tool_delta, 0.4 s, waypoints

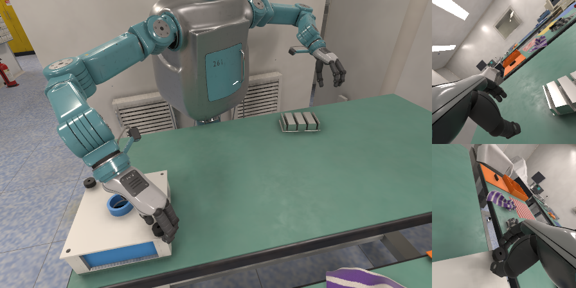R -146 398 295, 0 100 0, 79 0 -61, 40, tips 15 19 124, 24 74 125, 6 75 125. L 405 372 884, 14 94 -31, -37 34 87, 61, tips 15 -9 125, 21 -85 125, 4 -85 125. Base. Camera 503, -5 57 82, 100 8 0

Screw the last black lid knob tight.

R500500499499501501466t501523496i499483498m500484498 L500500500499501501501t500500500i500500500m500500500 B500500500
